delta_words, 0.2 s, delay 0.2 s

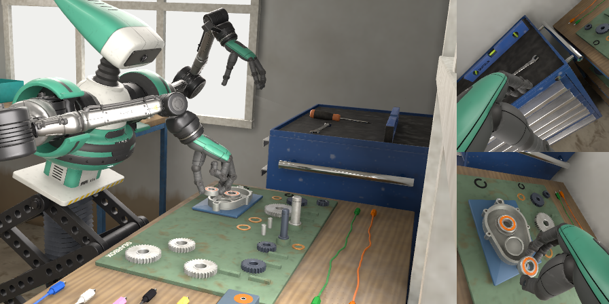R -21 352 1129, 0 100 0, 95 0 30, 27, tips 15 24 124, 24 67 126, 6 67 126, -10 42 56, -22 42 51. L 49 156 1607, 0 100 0, -92 0 39, 96, tips 15 12 123, 21 -106 124, 4 -106 125, -13 -107 122, -28 -104 102. Base. Camera 422, 1 23 97, 100 -5 0

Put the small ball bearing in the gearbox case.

R right 28 down 11 away 39 cw 1 close 15t502518495i499490498m500490497r500500500l501499500 L right 0 tipaway 0 B500500500
